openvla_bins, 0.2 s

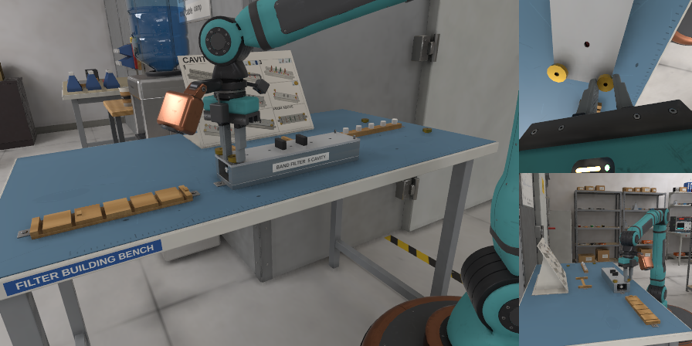R -54 -39 720, 4 93 36, 81 18 -56, 25. Camera 295, -4 -93 -36

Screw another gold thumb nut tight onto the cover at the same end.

128 128 128 131 203 156 0
